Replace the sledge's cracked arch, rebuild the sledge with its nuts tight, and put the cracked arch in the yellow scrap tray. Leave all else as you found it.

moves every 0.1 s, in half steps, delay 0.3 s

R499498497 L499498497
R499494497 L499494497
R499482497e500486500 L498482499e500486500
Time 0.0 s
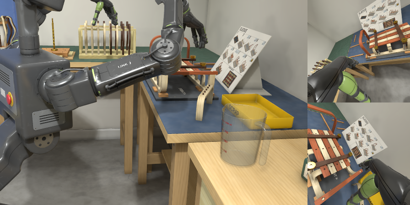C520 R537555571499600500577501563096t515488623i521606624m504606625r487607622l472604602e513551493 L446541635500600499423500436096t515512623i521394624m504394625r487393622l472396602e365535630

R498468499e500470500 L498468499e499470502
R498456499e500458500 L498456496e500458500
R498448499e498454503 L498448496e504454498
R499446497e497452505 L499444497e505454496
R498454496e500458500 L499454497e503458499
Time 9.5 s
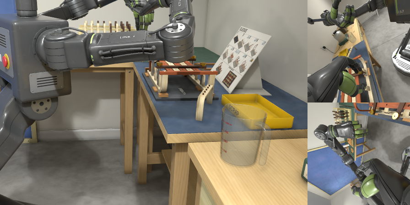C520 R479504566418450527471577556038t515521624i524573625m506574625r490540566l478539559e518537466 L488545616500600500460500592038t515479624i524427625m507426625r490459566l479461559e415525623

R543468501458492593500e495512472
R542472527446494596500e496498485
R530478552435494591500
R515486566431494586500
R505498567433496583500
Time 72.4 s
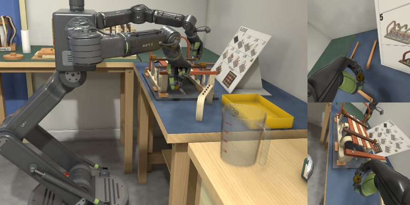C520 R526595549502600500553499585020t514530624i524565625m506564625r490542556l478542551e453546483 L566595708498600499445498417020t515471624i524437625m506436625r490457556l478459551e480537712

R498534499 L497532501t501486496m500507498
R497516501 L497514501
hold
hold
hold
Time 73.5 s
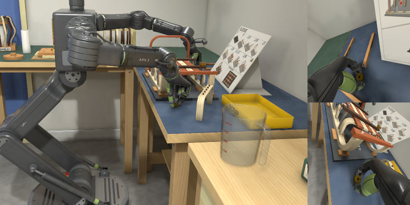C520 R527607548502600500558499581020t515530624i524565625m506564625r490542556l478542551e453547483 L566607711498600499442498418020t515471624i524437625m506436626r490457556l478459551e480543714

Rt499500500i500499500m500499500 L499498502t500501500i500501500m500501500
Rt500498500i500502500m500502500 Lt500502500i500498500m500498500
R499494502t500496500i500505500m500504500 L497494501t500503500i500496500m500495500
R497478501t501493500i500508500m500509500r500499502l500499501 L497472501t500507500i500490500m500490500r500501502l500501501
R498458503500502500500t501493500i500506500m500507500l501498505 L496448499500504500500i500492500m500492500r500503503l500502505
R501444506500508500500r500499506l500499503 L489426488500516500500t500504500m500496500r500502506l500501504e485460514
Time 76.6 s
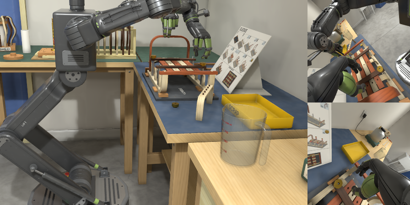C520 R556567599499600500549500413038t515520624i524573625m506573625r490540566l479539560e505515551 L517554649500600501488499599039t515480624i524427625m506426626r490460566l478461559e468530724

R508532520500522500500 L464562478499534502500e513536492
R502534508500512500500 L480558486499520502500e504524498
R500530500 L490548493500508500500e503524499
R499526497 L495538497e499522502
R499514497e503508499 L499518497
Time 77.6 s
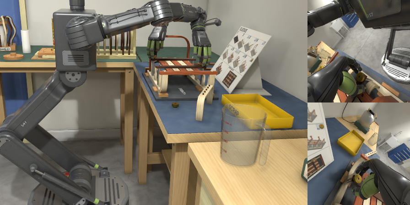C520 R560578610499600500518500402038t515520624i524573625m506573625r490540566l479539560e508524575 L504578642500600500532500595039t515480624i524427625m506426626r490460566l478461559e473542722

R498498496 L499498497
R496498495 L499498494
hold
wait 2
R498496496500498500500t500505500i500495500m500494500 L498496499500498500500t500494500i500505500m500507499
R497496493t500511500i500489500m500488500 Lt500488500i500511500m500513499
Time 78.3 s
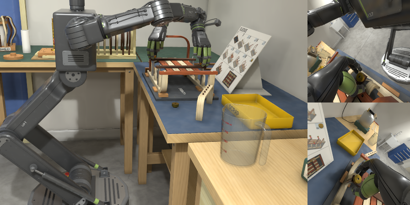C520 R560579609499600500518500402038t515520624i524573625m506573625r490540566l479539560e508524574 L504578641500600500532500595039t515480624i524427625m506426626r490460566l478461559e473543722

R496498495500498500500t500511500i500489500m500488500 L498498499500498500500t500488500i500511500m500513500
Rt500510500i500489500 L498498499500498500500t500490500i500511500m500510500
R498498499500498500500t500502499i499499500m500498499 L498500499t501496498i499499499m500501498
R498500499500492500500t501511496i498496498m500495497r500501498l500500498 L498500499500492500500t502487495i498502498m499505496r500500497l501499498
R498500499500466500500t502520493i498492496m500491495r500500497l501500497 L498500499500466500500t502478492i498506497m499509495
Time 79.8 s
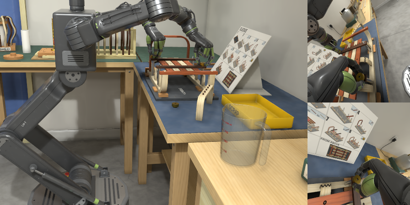C520 R560578608499600499596500473019t516530624i523564625m506562625r491540558l479540553e505518544 L504578641500600501429500570019t514470624i525437625m506435625r490459558l478460553e462533730

L498498499
R497498501500494500500 L498498499502494501500
R497498501500462500500t500519494i499489497r500501499l500500499 L497498498501462503500t503481494m500510496r500499499e519494484
R497498501500428500500t500518494i499490497m500491497 L497500498500426500500t503482494m500509496
R497498498500412500500r500501499e487524438 L497500498500412500500
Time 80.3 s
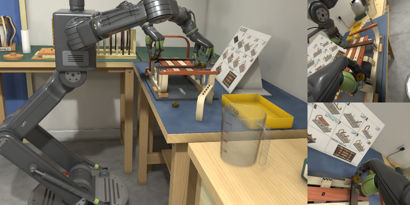C520 R560578608500600500598500482019t515530624i523564625m506562625r490542557l478542551e505518541 L504577641501600500423500564019t515470624i524437625m506436625r490458557l478458551e463532730

R497498498500410500500t501517495 L497500498500410500500i498508497
R498500499500412500500 L497500498502412501500t503483495i498507498
R498500499500416500500 L498500499502414501500
R498500499500418500500 L498500499502416501500e541454416
R498500499500416500500i499492498m499492497 L498500499502416501500e522424411
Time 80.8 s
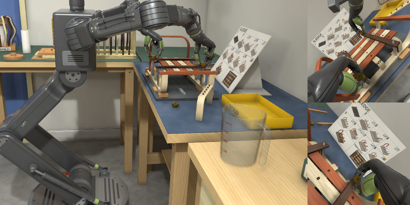C520 R560578608499600500583501555019t514529624i524564625m507562625r490543556l478542551e502525527 L504577641500600500400500492019t514470624i524437625m505436625r490457556l478458551e475525716

R498500499500414500500 L497500498502416501500e506410407
R498500499500410500500 L498500499502412501500e494414406
R498500499500406500500 L498500499500406500500e498444414
R498500499500404500500 L497500501500402500500e500462422
R498500499501410498500 L497500501500410500500e500474437
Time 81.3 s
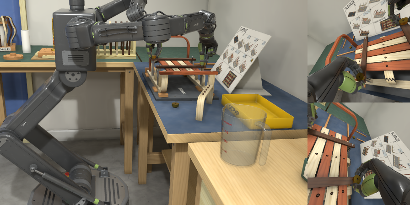C520 R560578608499600500519500598019t515530624i524564625m506562625r490543556l478542551e506536531 L504577641500600500435500424019t515470624i524436625m505436625r490457556l478458551e479506693

R498500499498420499500 L498500499500420500500e497480447
R498500499498434499500 L498500499499436502500
R497500501498462499500 L498500499499462502500t501484495
hold
R497500498
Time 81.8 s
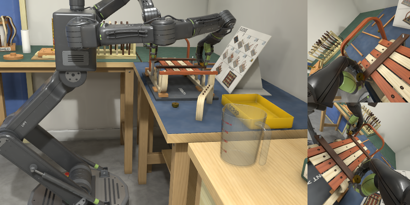C520 R560578608499600501445498584019t515530624i524564625m506563625r490543556l478542551e512539556 L504577641501600501507501400019t515470624i524436625m505436625r490457556l478458551e479500677

hold
hold
Rt500511497i499494498m500495498 L497500501498502499500t501490497i499506498m500506498
R498500499498508499500t500502500i500499500m500499500 L497500501500508500500t500498500i500501500m500501500
R498500499497534498500t500498500i500502500m500501500 L497500501500534500500t500501500i500498500m500498500e492492504
R499500497498560499500t500497500i500504500m500504500 L497500501500560500500t500503500i500496500m500496500
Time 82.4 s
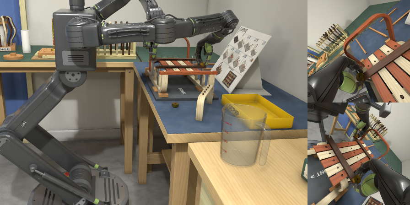C520 R560578608498600501441498581019t515530624i524564625m506562625r490543556l478542551e512538558 L504577641500600501513501401019t514470624i524436625m505436625r490457556l478458551e479500677

R497500498498574499500t501495500i500506500m500507500r500500501l500500501 L496498499500574500500t500505500i500494500m500495500r500500501l500500501
R497496498498586499500m500507500r500500503l500499504 L497498501500584500500t500505500r500500503l500501504
R497496501499594497500r500499503l501497504e470474409 L498498503500592500500m501498500r500501503l500501503
R496496502501594498500t500499500m501501500r500498506l501499504 L498498503500592500500m501499500r500502506l501502505
R495496504501588498500r500499504l500500502 L496496502500586500500r500501504l500500503e475502568
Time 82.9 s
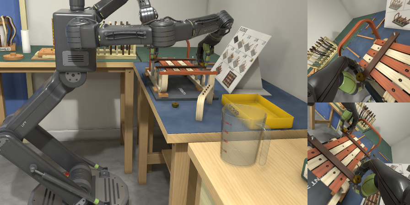C520 R560579608499600499482501598030t515525624i524570626m506569626r490543556l478542551e509540537 L504578640500600501467501406029t514475624i524431625m505431625r490457557l478458551e476498683

R496496502501582498500r500500504l500500502 L496498502500582500500r500500504l500500503
R496496502501580498500r500500502l500500502e484446491 L498498503500578500500r500500502
R498496503502580501500r500500502 L498498503499578502500r500500502
R498496503502580501500r500500502l501500502 L498498503500578500500r500500502l501500501e465530583
R496498502500582500500e500452539 L498500503498580499500
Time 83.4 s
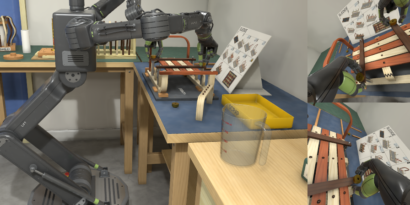C520 R560579608499600499560501580033t515523624i524571626m507571626r490541563l478540557e502528526 L504577640501600501408501460033t514477624i524429625m506429625r490459563l478460557e470500702

R496496502500584500500r500499501 L496498502500584500500r500501501e457530570
R498496503500586500500l500499501 L498498503500586500500l500501501
R499498502500584500500 L500498500500582500500
R500498500500578500500e511482573 L500498500499576502500
R500498500500574500500 L500496500498572499500
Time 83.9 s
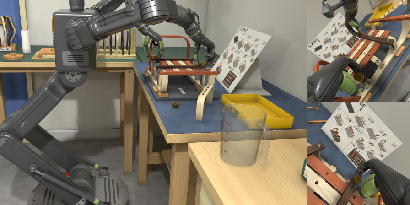C520 R560578608499600500597501524033t515523624i524571626m507571626r490541566l479540559e502517533 L504578641500600501404500527033t514477624i524429625m506429625r490459566l479460558e462507719

R498498499500574500500 L498498499498574499500e512572525
R497500501500578500500 L498500499500578500500e532600517
R499498502499580502500 L500500500500580500500e542608502
R500498500499588502500 L500498500501590498500e551602482
R498498499500600500500 L498498499501602498500
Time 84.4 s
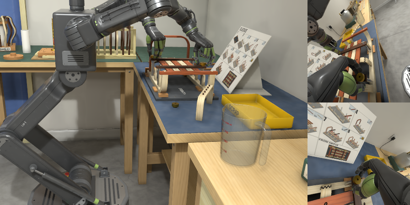C520 R560578608500600501584501445033t515523624i524571626m507571626r490540566l478539560e505514555 L504577641500600500453500588033t514477624i524429625m506429625r490460566l478461559e461526730

R497498498498588499500 L498498496500590500500
R497498498500546500500 L499498494498550499500
R498498496500512500500 L498498496
hold
hold
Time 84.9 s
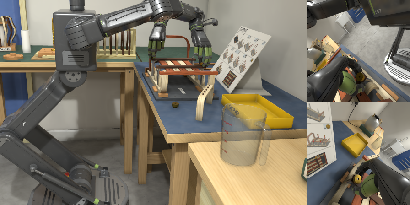C520 R560578609499600500523500403033t515523624i524571626m507571626r490540566l478539560e507520573 L504577642500600500526500596033t514477624i524429625m506429625r490460566l478461559e472541723

R498498496500498500500t500510500i500488500m500489500 Lt501490500i500510500m500511500
Rt500512500i500487500m500487500 L498500499502498501500t500488500i500512500m500512500
R498496496500496500500t500511500i499493499m500492499 Lt500489500i499511500m500511500
R497498498500488500500t500503499m499498498 L497498498501490498500t501498498i499499499m500500498
R498498499501452498500t501509497i498495498m499496497r500500498l501501498e497474462 L498500499501450498500t502491496i499501498m500501497r500499498l501500498
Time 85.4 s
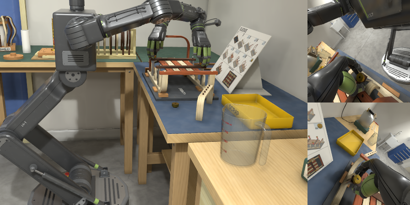C520 R560578608499600500518500402023t515528625i524565626m507565626r490540566l478539560e507521574 L504577641500600500532500595023t515473624i524434626m506435626r490460566l478461559e473542722

R498498499501412498500t501514495i499492498m499493497r500500497 L497500501500410500500t502485495i499503498m500504497r500500497
R495496497500402500500t501515495m500493497r500500497l501500497 L496498499500402500500t502487497r500500497l501499497e448460540
R495496497500408500500i499492497r500500497l501500497 L495498497500410500500t502490498i499506499m499507498r500500497
R498496499502414501500t500513496r500500497e491488421 L498498496498414499500t502489497i499507498r500500497l501500498
R499496497502418501500r500500497l500500498 L498498496498416499500t502488497r500500497l500500498
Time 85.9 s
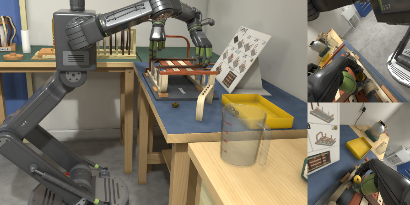C520 R560578608500600500559500419020t516529624i524564626m506564625r490540564l479539558e506515561 L504578642500600501487499599020t514470624i524435625m507435625r490460564l479461557e465536729

R498496499501420498500r500500497l500500498 L497498498500418500500r500500497l500500498
R497496498501418498500e489514424 L497498498500416500500l500500498e519456472
R497496498502412501500t499514496r500501498l500501498 L497498498500410500500r500499497l500499498
R497498498502408501500 L497498498500406500500
R499498497500412500500e491534446 L499498497500410500500e551458429
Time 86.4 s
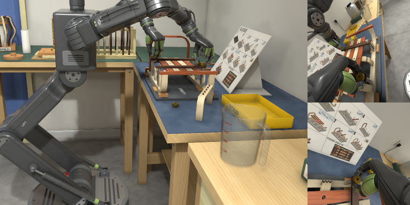C520 R560578608500600500599500487020t516529624i524563625m506564625r490540559l479539554e503515539 L504578641500600501420500560020t514471624i524436625m506436625r490460559l479460554e463525728

R499498497500416500500r499501499l500501499 L499498497500414500500r500499499l500499499
R499498497502420501500 L498498499500418500500
R498498499502422501500e512562486 L498498499500420500500e539474422
R498498499500420500500r500501499l500501499e519572504 L498498499501418503500t503487497r499499499e533472421
R498498499500416500500 L498498499501418503500e516452416
